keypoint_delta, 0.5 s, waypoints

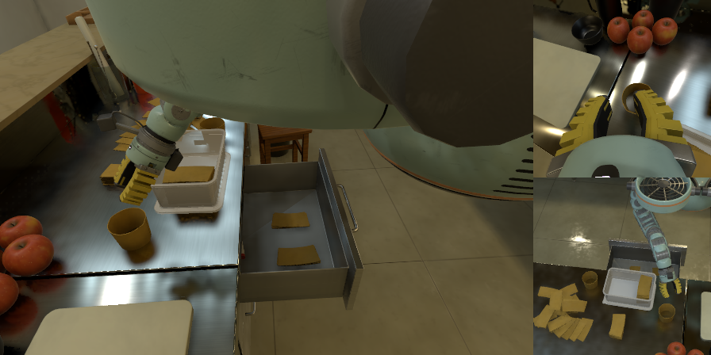R -278 360 420, -60 71 -36, -52 0 86, 33. Camera 725, -3 63 77, 100 5 0

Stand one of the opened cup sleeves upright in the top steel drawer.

R498549498498500504503500496
